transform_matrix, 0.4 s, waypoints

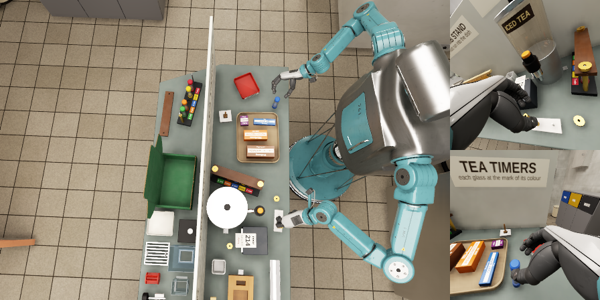R 362 -244 127, 31 56 -77, 87 -49 0, 42, tips 15 18 124, 24 75 126, 7 76 126. L 405 334 159, 4 -14 -99, -91 -42 2, 33, tips 15 -23 125, 24 -70 126, 6 -71 125. Base. Camera 664 370 1504, -2 -25 -97, -100 6 0
right matrix: 0.376 0.873 0.312 0.362 0.668 -0.488 0.561 -0.244 0.642 -0.002 -0.767 0.127; gripper: 0.042; thumb: 0.015 0.018 0.124; index: 0.024 0.075 0.126; middle: 0.007 0.076 0.126
left matrix: 0.414 -0.909 0.039 0.405 -0.899 -0.416 -0.138 0.334 0.142 0.022 -0.990 0.159; gripper: 0.033; thumb: 0.015 -0.023 0.125; index: 0.024 -0.070 0.126; middle: 0.006 -0.071 0.125
base: 0.000 0.000 0.000

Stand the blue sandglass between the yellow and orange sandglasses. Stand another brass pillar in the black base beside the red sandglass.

right matrix: 0.375 0.873 0.312 0.362 0.668 -0.488 0.561 -0.244 0.642 -0.003 -0.767 0.125
left matrix: 0.496 -0.868 0.002 0.414 -0.868 -0.496 -0.001 0.376 0.001 -0.001 -1.000 0.135
